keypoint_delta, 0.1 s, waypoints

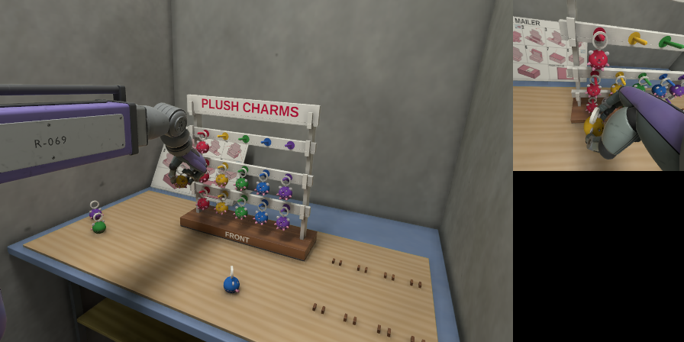R -199 301 847, -40 88 25, 75 16 64, 32, tips 15 23 122, 23 69 123, 6 70 122, -8 28 65, -17 31 56. Base. Camera 515, 1 30 95, 100 -4 0

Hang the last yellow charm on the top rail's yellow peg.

R505487495520505526505499500t501512497i500493499m500496499r500500499l500500501 B500500500
